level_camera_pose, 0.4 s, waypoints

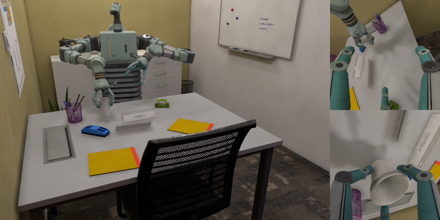R -349 522 1447, 17 94 -30, 11 -32 -94, 62, tips 0 -39 146, 35 19 146, -35 19 146. L -218 413 1713, -56 60 -57, -63 13 77, 142, tips 0 82 147, 71 -41 147, -71 -41 147. Base. Camera 625, 0 36 93, 100 0 0
R413631612517594470511468406062t500500500i500500500m500500500 L445603678444560443437513577142t500500500i500500500m500500500 B500500500

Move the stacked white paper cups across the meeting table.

R413640612516594470510468406048t500501501i495498500m504500499
